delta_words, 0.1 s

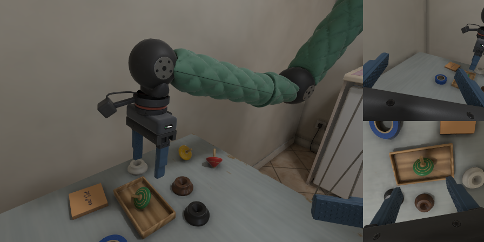R -68 275 359, -9 99 -8, -69 -1 73, 72. L 114 128 69, -96 7 27, 28 25 93, 110. Camera 392, 1 44 90, 100 -2 0

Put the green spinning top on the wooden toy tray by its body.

R right 12 up 26 away 11 tipnear 6 tipleft 5 L right 0 tipaway 0
